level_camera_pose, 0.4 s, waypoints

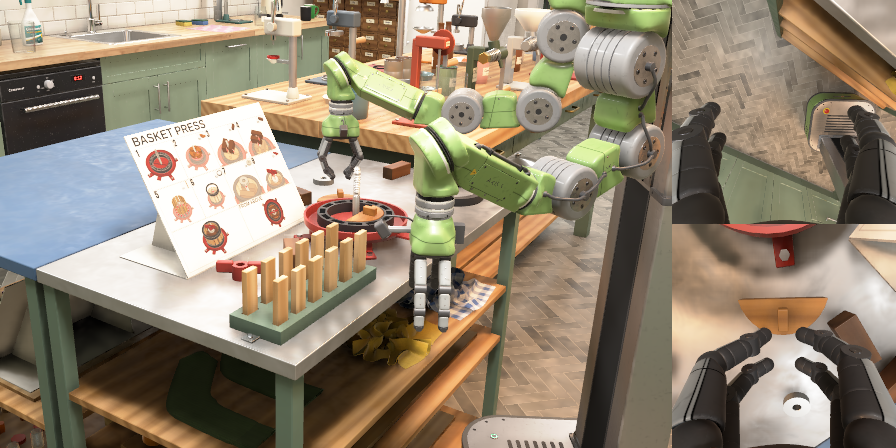R 23 547 1811, 1 100 -3, -99 0 -11, 24, tips 19 -20 147, 18 20 147, -18 20 147, -18 -20 147. L 161 539 1080, 0 100 0, 4 0 100, 126, tips 18 74 147, 18 -74 147, -18 -74 147, -18 74 147. Base. Camera 630, 1 36 93, 100 -2 0
R506637703501600497401500489024t500500500i500500500m500500500r500500500 L540635520500600500504500600126t500500500i500500500m500500500r500500500 B500500500

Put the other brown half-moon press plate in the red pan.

R506641701501600497401500489023t500502500i500499500m500499500r500501500
